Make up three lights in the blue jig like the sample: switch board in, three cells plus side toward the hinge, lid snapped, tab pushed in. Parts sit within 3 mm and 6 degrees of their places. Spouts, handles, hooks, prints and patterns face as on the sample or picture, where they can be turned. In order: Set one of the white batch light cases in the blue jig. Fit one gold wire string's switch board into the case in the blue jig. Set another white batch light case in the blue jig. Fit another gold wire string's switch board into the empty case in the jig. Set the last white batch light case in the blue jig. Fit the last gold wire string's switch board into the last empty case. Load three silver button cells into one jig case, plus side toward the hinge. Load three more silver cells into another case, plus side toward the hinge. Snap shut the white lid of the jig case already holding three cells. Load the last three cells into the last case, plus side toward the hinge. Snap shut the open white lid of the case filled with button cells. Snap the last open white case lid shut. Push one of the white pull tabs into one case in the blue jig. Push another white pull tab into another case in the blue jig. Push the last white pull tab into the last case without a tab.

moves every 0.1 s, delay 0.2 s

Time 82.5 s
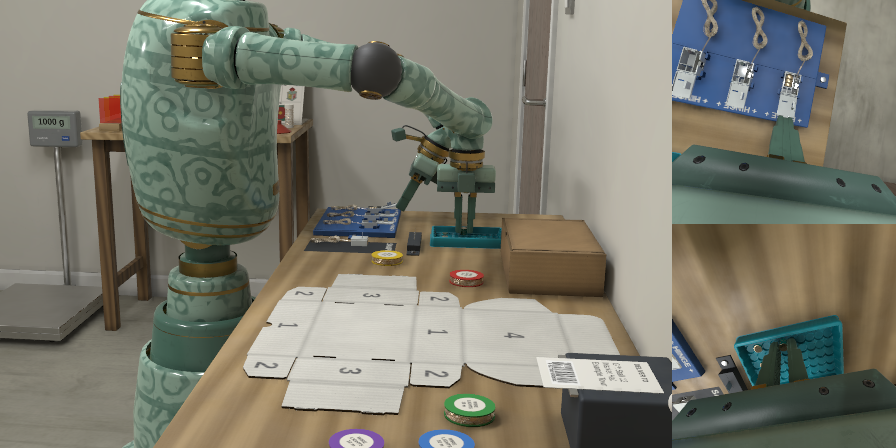C514 R563610658501600500599499487011e515527611 L533607702454588508513499599000e532538761

L492489501499500498500
R499499500 L489490502499500496500
L488492502499500494500
R499499497 L487495502499500491500
R499500495 L486497502499500489500
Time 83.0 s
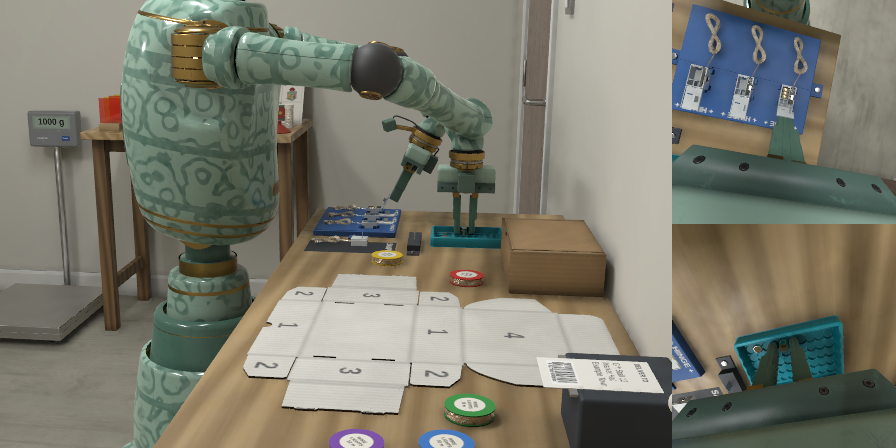C514 R563610658500600500599500487017e515527611 L529602702459591506513499599000e531534765

R499502496 L486499503498500486500e497498513
R499504498 L486501503498500484500e497500512
R499503500 L486503503498500484500
R500501500500500500491 L487504502498500486500
L490505502498500488500
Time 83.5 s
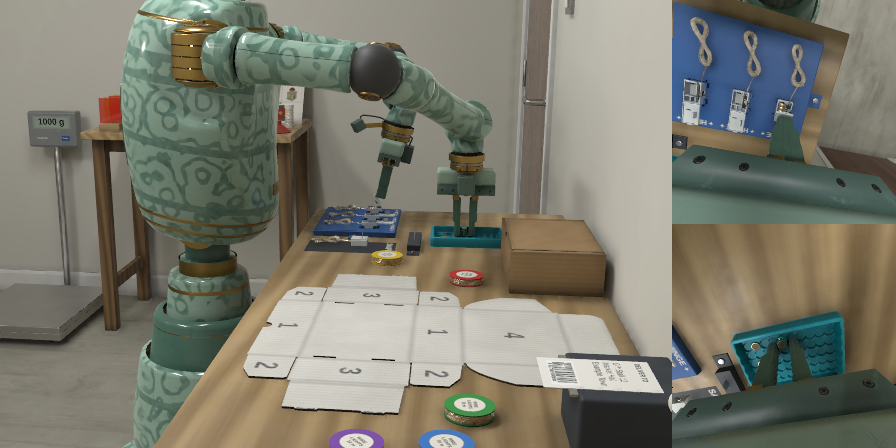C514 R562611656500600500599500487017e514528610 L522602703485599503513499599000e530533771

L492507501498500490500
L495508501499500493500
R499499500 L498507500
R499492500 L501508500500501499500
R500484500499500500497 L502509500
